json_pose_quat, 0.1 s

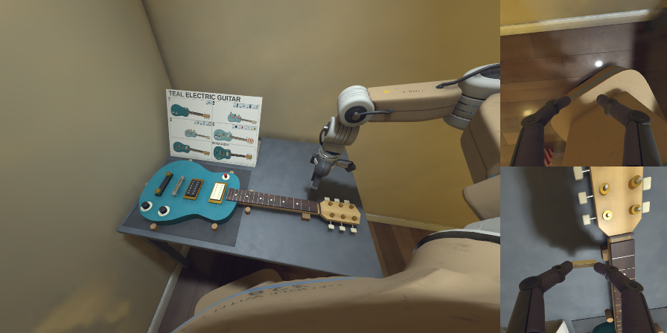R 351 -367 843, 1 3 -100, -73 69 2, 32, tips 0 -25 146, 0 24 146. L 51 331 430, 0 0 -100, 84 -54 0, 40, tips 0 28 146, 0 -28 147. Base. Head -20 49. Camera 95 -27 1346, 62 -23 -75, -34 -94 0
{"right": {"position": [0.351, -0.367, 0.843], "rotation": [0.008, -0.396, 0.918, 0.012], "gripper": 0.032, "thumb": [0.000, -0.025, 0.146], "index": [0.000, 0.024, 0.146]}, "left": {"position": [0.051, 0.331, 0.430], "rotation": [0.001, 0.878, 0.479, 0.000], "gripper": 0.040, "thumb": [0.000, 0.028, 0.146], "index": [0.000, -0.028, 0.147]}, "base": [0.000, 0.000, 0.000], "head": [-0.351, 0.849]}

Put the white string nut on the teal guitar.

{"right": {"position": [0.317, -0.360, 0.850], "rotation": [0.022, -0.443, 0.895, 0.041], "gripper": 0.016, "thumb": [0.000, -0.019, 0.144], "index": [0.000, 0.012, 0.142]}, "left": {"position": [0.050, 0.331, 0.430], "index": [0.000, -0.028, 0.146]}}
